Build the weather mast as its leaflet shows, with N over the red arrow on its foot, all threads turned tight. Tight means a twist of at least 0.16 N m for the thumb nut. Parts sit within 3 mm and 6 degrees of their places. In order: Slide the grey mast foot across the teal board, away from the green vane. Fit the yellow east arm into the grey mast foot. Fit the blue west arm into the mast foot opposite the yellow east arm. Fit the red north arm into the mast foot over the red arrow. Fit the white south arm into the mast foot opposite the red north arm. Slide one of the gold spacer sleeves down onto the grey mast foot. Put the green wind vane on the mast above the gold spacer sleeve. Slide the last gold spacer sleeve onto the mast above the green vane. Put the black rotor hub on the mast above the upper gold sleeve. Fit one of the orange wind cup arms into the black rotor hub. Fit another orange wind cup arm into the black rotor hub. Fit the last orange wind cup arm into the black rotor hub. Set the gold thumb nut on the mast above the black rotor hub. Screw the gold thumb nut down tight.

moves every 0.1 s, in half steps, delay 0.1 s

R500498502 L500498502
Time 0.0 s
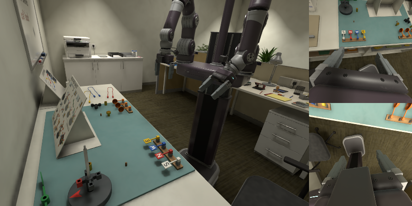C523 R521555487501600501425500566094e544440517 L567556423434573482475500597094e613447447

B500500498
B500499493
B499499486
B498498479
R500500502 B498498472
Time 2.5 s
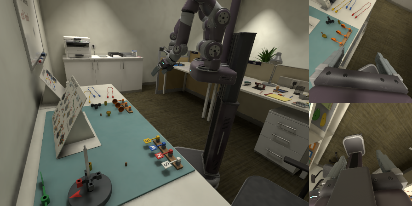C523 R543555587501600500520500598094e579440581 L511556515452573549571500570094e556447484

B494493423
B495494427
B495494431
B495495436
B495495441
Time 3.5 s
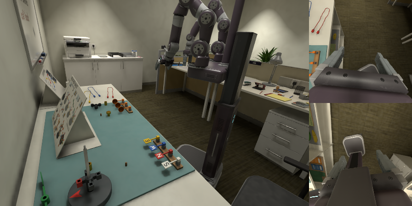C523 R582555613501600499561500579094e612440591 L521556562478573565595500532094e548447516

B499498477
B499499484
B499500492
hold
hold
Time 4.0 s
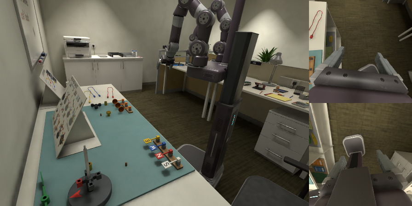C523 R588555615501600499566500575094e618440591 L524556568482573566597500526094e548447521

hold
hold
hold
B502504501
B506516502
B512530505
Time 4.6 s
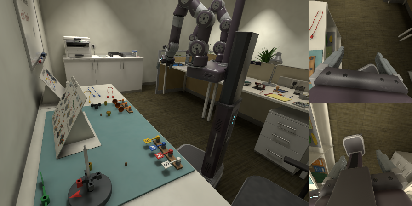C523 R587555614501600499566500575094e617440591 L524556568482573566597501526094e547447521

B516540506
B516541507
B512533505
B506517503
hold
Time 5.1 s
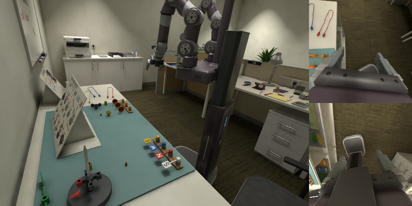C523 R565555603502600500565499576094e599440582 L503557555481573566596499528094e531447511

hold
hold
hold
hold
hold
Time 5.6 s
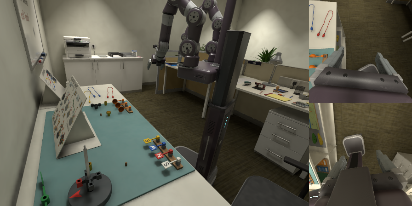C523 R568555604501600499564500576094e598440582 L506556557481573566596500528094e530447510

hold
hold
L486496498498494500500
L459496489498486500500
L437496454494474501500
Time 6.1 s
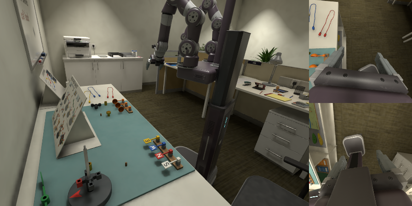C523 R568555604501600499564500576094e598440582 L502556556479573565595501531094e530447510

L425496418492464503500
L424490392491458506500
L428482381489458506500
L434480378487458504500
L434478378486456502500
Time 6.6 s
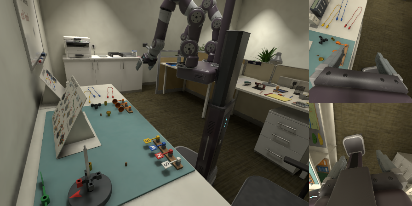C523 R567555604501600499564500576094e598440582 L483553532458576549580506559094e529444501

L435478375486456500500
L437478375487458498500
L437478375489460498500
L437480375491460497500
L437480375493460495500
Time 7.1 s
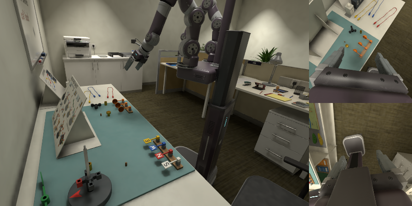C523 R567555604501600499564500576094e598440582 L467548500445580524554512584094e530441492

L437480375495460495500
L436480377497460494500
L436482379497462494500
L436484379499462494500
L434484382501462496500
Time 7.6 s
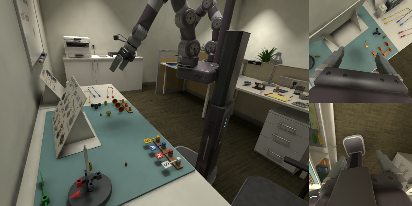C523 R567555604501600499564500576094e598440582 L450544468446584504523511597094e522441483

L432484382503462495500
L432486382505462495500
L434488382506462497500
L435490386506464497500
L441490395506466497500
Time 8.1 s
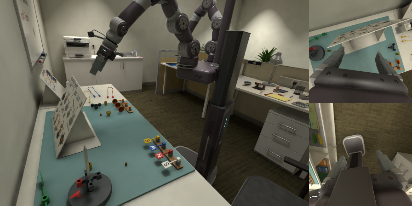C523 R567555604501600499564500576094e598440582 L430541434452587491487504599094e508453468

L449490407506470497500
L461492430504478499500
L474494454502484502500
L488494478
L499496494
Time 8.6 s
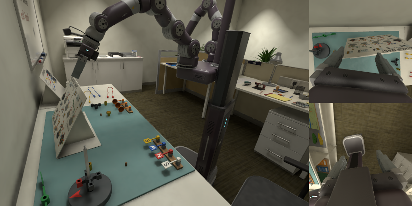C523 R567555604501600499564500576094e598440582 L421540417456589486470500595094e501464461

L502496500498500500500
hold
hold
hold
L502498502
hold
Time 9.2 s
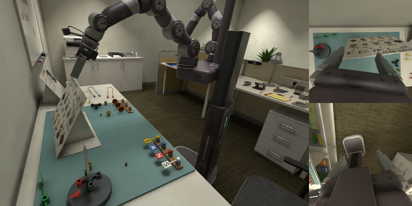C523 R567555604501600499564500576094e598440582 L420540417456588486470500595094e501465460

L505496503
hold
L502496502
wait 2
L517502479499498506495
L534508453498496514487
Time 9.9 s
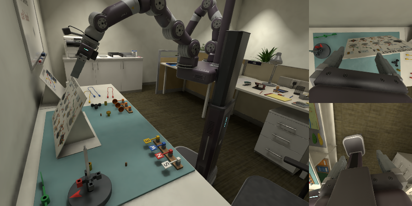C523 R567555604501600499564500576094e598440582 L421540417455588486470500595094e501465461

L551514432496494521500
L565522418494492525491
L573526410493490528500
L577530407491488528491
L577532409488488526500
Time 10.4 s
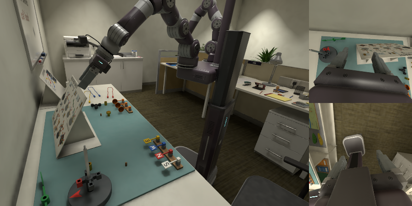C523 R567555604501600499564500576094e598440582 L436546396439576478463497593063e510463451

L576536411484488527491
L571540408483488527500
L566544403483488527491
L557550399483488527500
L549556398481488530494
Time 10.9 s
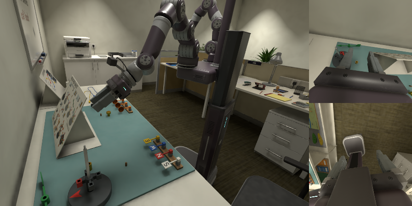C523 R568555604501600499564500576094e598440582 L455557371426556463454499589045e520473436

L542556405483488527500
L536554418484490523500
L523544447489492516500
L510538478494496509500
L501522496
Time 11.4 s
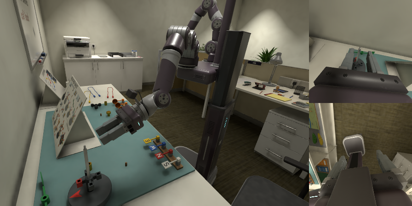C523 R568555603501600499564500576094e598440582 L464572350421537450446499584039e527499423

hold
L496498503
hold
hold
R500506502 L498502502
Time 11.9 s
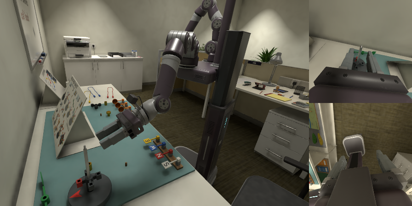C523 R568555604501600499564500576094e598440582 L464575350421535450446500584039e527503422

R500516502e500518500 L500514502e501522504
R500530502e502532498 L500528502e501538504
R500544502e502546498 L500540502e500548502
R500552502e496550503 L500548502e500554500
R500558502e493552505 L501558504e500560500
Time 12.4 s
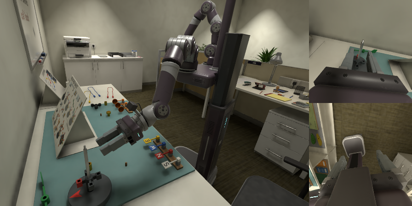C523 R567563604501600499564500576094e598446582 L464582350421535450446500584039e528510423

R500554502e494550503 L500552502e500556498
R502548502e500546500 L500544502e500548500
R501544504e502544498 L500540502e500546500
R501544504e500546500 L500542502e500546500
R500544502e500544498 L500542502e500546500
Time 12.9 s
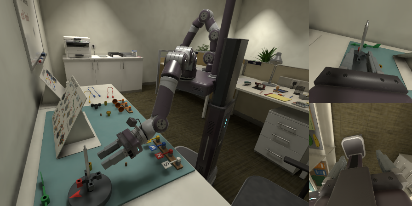C523 R567577604501600499564500576094e597459583 L464596350421535450446500584039e527524423

R500544502e502544498 L501542504e500546500
R500544502e502544498 L500542502e500546500
R502540502e504542497 L500538502e500542500
R500528502e509536492 L502526502e500532500
R500514502e507522493 L502512502
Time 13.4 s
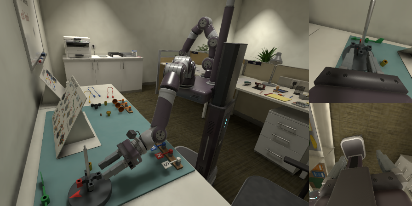C523 R568588604501600499564500576094e597471583 L464607350421535450446500584039e527535423

hold
hold
hold
hold
L498510502
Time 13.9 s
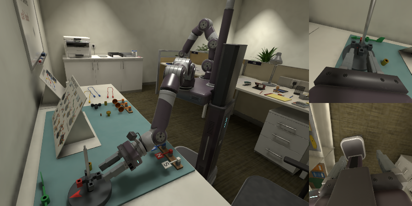C523 R567589604501600499564500576094e598474582 L464608350421535450446500584039e528537423

L499522504
L499524504
L500518502
L500508500
hold
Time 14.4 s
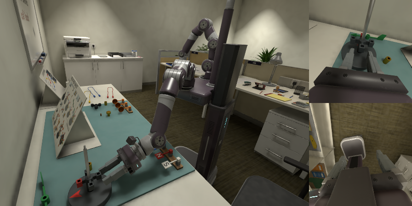C523 R567589604501600499564500576094e598474582 L464613350421535450447500585039e527541423

hold
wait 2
L484506493498500500500
L471512483
L466514482498500500500
L469512483
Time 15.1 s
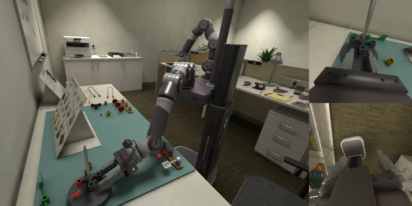C523 R568589604501600499564500576094e598474582 L460615348421535450447500585039e526546423

L473510486
L478506488
L487502494
L496500499
hold
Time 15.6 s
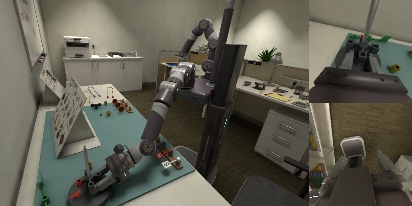C523 R567589604501600499564500576094e598474582 L454618344421535450447500585039e523556424

hold
hold
L500498502500500500461
hold
hold
hold
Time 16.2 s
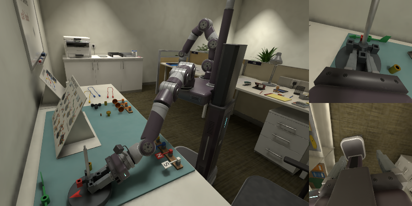C523 R567589604501600499564500576094e598474582 L454618344421535450447500585024e523557424

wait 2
L502492502
L502486502
L502480502
L502476502
L502472502
hold
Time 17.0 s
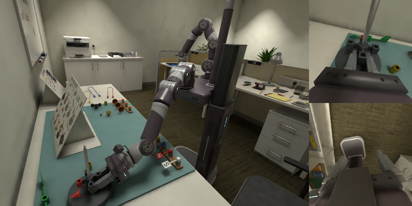C523 R567589603501600500564500576094e598474582 L454618344421535450447500585024e523555424

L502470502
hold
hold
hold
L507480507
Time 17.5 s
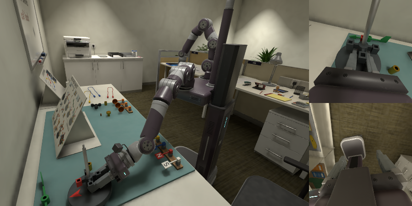C523 R567589603501600500564500576094e598474582 L454616344422537450447500584024e523552424

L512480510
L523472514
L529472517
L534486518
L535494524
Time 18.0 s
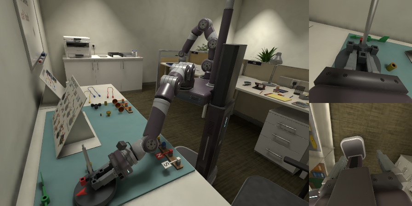C523 R567589603501600500564500576094e598474582 L458614346421536450446501584024e525546423

L537492524
L537488524
L537486524
L532486521
L523484516
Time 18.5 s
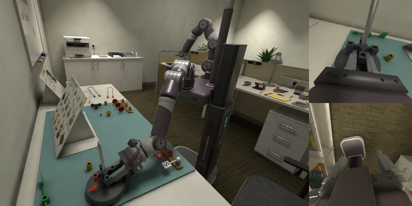C523 R567589603501600500564500576094e598474582 L467616351421536450446500584024e529541423

L516484511
hold
hold
hold
L503494506
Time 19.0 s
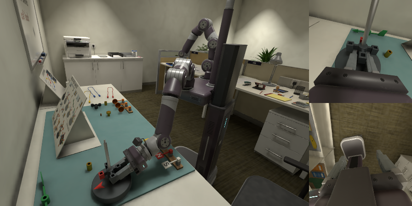C523 R567589603501600500564500576094e598474582 L469616352421536450446500584024e530540422

L503502506
L503508506
L503514506
L501516504
hold
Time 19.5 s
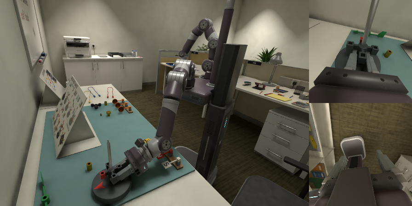C523 R568589604501600499565500576094e598474582 L470616353420531449446500584024e530544422

L499514504
hold
hold
hold
L500498500500500500500
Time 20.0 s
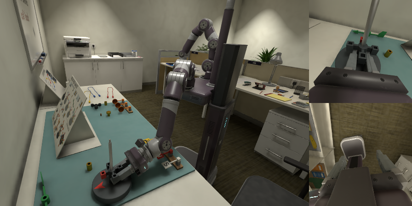C523 R568589604501600499564500576094e598474582 L470617353420531449446500584024e530544422

hold
hold
hold
L498498500500500500510
L498498500500500500508
